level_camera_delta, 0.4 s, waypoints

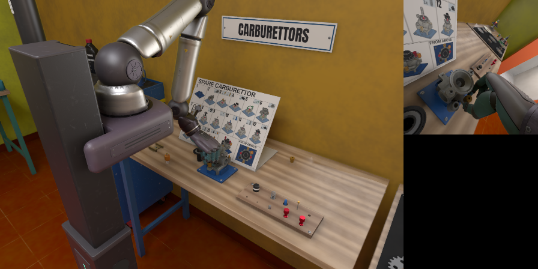R 19 591 849, 0 100 0, 90 0 -43, 9, tips 16 29 125, 16 60 125, 7 45 70, -10 42 62, -21 41 55. Base. Camera 657, -1 48 87, 100 2 0

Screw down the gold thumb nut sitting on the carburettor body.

R500500500501502500497t487503500i513498500m500500499r500500499l500500499 B500500500
